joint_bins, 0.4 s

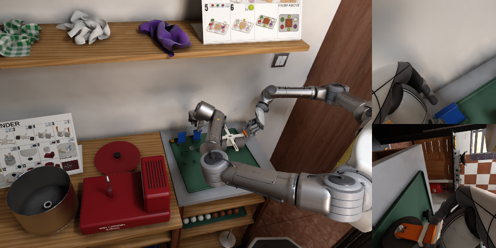R joints 41 60 -49 96 128 -64 -140, 574 -195 927, 39 63 -67, -83 56 4, 17, tips 15 27 134, 19 73 136, 7 49 68, -11 47 60. L joints 66 26 -68 75 51 -53 38, 774 -11 950, -3 -4 -100, -87 50 1, 15, tips 15 -28 134, 16 -72 135, 7 -47 80, -11 -43 71. Torso joints 808. Base. Camera 176 842 1915, 46 -58 -67, -74 -67 7

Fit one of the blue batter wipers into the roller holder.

128 128 128 128 128 128 128 5 128 128 128 128 128 128 128 128 128 128 128 128 129 125 125 124 123 127 129 36 128 129 129 128 124 130 128 128 128 128 128 128 128 128 128 128
